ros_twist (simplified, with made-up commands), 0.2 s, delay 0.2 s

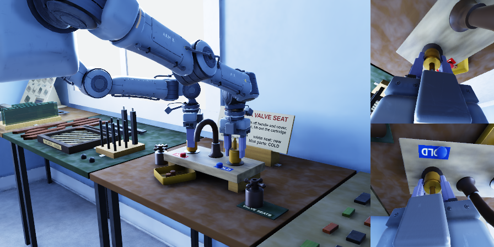R 643 -115 107, 0 0 -100, -26 97 0, 41. L 641 94 108, 0 0 -100, -80 -60 0, 41. Base. Camera -298 -852 496, 67 70 -23, 72 -70 -4

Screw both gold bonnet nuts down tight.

right_twist: {linear: {x: 0.000, y: 0.000, z: 0.000}, angular: {x: 0.00, y: 0.00, z: -2.09}}
right_gripper: {position: 0.030}
left_twist: {linear: {x: -0.006, y: 0.000, z: -0.003}, angular: {x: 0.00, y: 0.00, z: -2.07}}
left_gripper: {position: 0.030}
cmd_vel: {linear: {x: 0.000, y: 0.000}, angular: {z: 0.00}}
